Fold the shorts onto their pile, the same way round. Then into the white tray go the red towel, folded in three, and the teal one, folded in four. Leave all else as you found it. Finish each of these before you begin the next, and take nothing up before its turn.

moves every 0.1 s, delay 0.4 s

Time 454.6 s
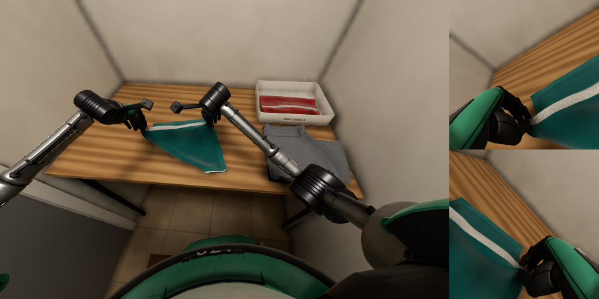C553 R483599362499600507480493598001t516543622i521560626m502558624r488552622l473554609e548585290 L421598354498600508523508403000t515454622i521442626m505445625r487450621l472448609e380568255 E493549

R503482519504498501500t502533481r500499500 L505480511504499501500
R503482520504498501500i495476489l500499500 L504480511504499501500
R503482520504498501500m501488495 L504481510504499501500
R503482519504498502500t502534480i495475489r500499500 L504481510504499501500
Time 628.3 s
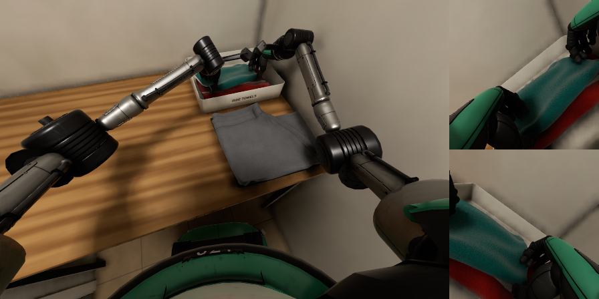C559 R532590404487598515466481592040t515520624i521575625m504575625r487575622l472577609e566569296 L491589384504598520517519403037t515479625i521427625m504427626r487426622l472424609e432556291 E493549

R500498501499500500500t501495500i500504500m500504500r500505500l500504500 L500497501499500499500t501506500i500494500m500494500r500494500l500494500
R500498501499500500500r500503500 Li500495500m500495500r500495500l500495500
R500497501 L499498500499500500500
R499496501499500499500t500499500m500501500 L499497501499500500500t500502500
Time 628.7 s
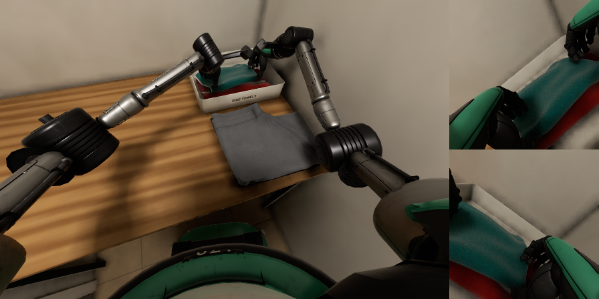C559 R532589404487598514466482592051t514514624i521580625m504580625r487580622l472582609e566568296 L491589385504598519517518403046t514484625i521423625m504422626r487422622l472420610e432555291 E493549

R499496501498500499500 L500496501498500500500
R500496501 L500495501498501500500
R500495500498499499500 L500495500498501500500
R499494501498499499500 L499494501498500499500
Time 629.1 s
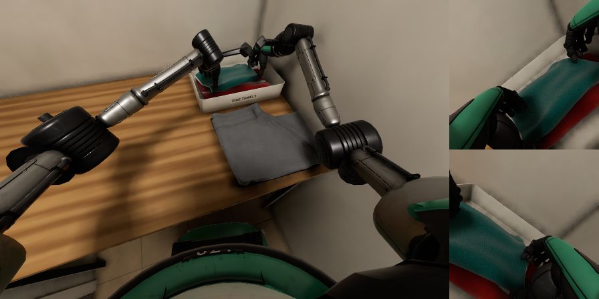C559 R532589405487598513466483592057t515511624i521582625m504582625r487583622l472585609e565567297 L491588385504598518517517403056t515488625i521418625m504417626r487417622l472414610e433555291 E493549

R499493501498500499500 L499493501498500499500
R500493501498500499500 L500493501497500500500
R500493501498500499500 L500493500497500500500
R499493501497500499500 L500492500497500499500
